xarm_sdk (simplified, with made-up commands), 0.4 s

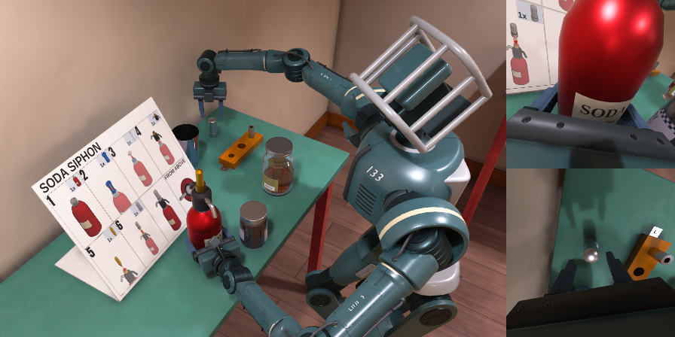R 522 -569 924, 0 0 -100, -100 8 0, 55. L 531 -41 880, 45 -88 -17, -89 -46 0, 93. Base. Camera 425 846 1914, -3 -75 -66, -100 4 0
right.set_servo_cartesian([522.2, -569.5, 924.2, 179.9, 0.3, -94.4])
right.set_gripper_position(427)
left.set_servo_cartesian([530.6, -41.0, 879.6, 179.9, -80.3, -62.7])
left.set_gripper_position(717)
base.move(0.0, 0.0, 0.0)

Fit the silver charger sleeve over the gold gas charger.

right.set_servo_cartesian([521.3, -569.5, 882.7, 180.3, -0.2, -94.4])
left.set_servo_cartesian([530.6, -41.2, 879.3, 179.5, -80.1, -62.3])
left.set_gripper_position(587)
base.move(-0.1, 0.0, 0.0)
